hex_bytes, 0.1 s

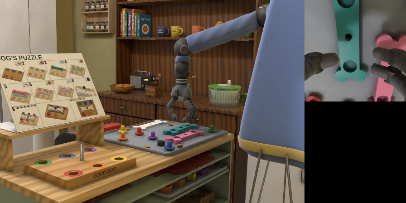R 150 384 1882, 0 100 -1, 77 0 -64, 53, tips 0 -38 163, 15 36 164, -15 37 164. Base. Camera 1338, 0 15 99, 100 -1 0

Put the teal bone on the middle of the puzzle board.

8EB7C081A7F87FD7A0A6B800800800800800800800800800800800800
